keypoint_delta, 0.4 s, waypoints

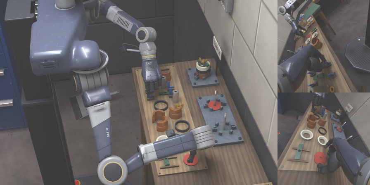R 130 1258 1144, -14 99 4, 18 -1 98, 42, tips 15 8 118, 15 86 119, 6 44 74, -10 40 66, -21 39 60. L -15 1253 1490, 1 100 0, -13 0 99, 0, tips 15 -40 124, 16 -54 125, 6 -44 73, -10 -41 65, -21 -39 58. Base. Camera 1299, -3 64 76, 100 5 0

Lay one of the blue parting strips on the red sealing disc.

R500500500501500504499500496t500500501i500499500m499500500r500500500l500500500 L515452499499500498499499498t501493498i501506498m500500494r500500496l501499496 B500500500
